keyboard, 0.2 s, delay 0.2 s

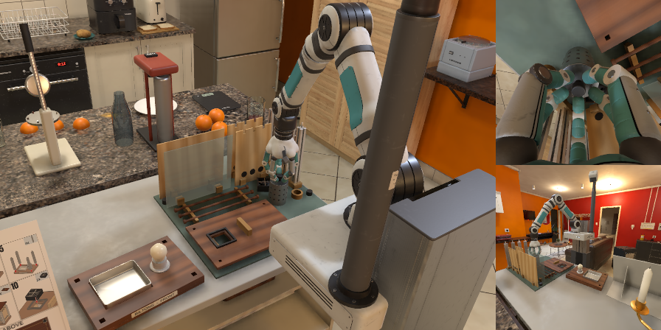R 144 823 1265, 0 100 0, -60 0 80, 29, tips 0 -22 146, 21 -7 146, 13 18 146, -13 18 146, -21 -7 146. Base. Camera 935, 2 53 85, 100 -5 0

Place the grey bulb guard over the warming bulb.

> x15 thumb 0 4 0 index -2 1 0 middle -2 -3 0 ring 2 -3 0 little 2 1 0
